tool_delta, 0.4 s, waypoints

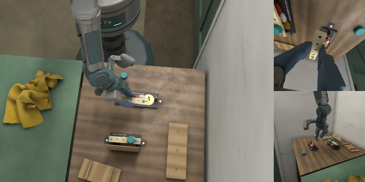R -25 1203 390, 46 88 -7, 12 1 99, 23. Base. Camera 1315, 0 94 33, 100 0 0

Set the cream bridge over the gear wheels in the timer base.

R482540545498500498490 B500500500
